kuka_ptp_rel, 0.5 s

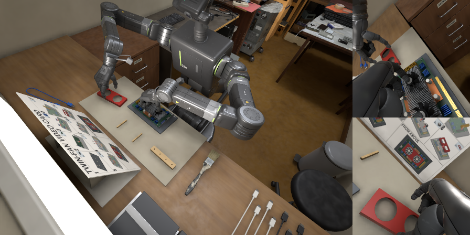R joints 125 63 -104 124 71 -64 55, 501 -214 861, 1 0 -100, 97 22 1, 47, tips 15 4 125, 15 89 125, 6 44 74, -10 40 66, -21 39 60. L joints 113 38 -92 115 107 -54 -15, 418 10 864, 2 -1 -100, -1 100 -1, 41, tips 14 -8 117, 15 -86 118, 7 -43 74, -10 -40 66, -21 -39 60. Torso joints 139. Base. Camera 786 416 1531, -48 -33 -81, -66 75 9

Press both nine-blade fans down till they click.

R: PTP_REL {A1 0.03, A2 -0.03, A3 0.02, A4 0.02, A5 0.01, A6 -0.05, A7 0.04}
L: PTP_REL {A1 0.75, A2 -1.01, A3 -0.35, A4 -0.50, A5 -0.18, A6 -1.33, A7 1.22}
L: GRIP(42.2)
L: SET_thumb({thumb_x 1.3, thumb_y 0.0, thumb_z 1.1})
L: SET_index({index_x 1.0, index_y -0.1, index_z 0.5})
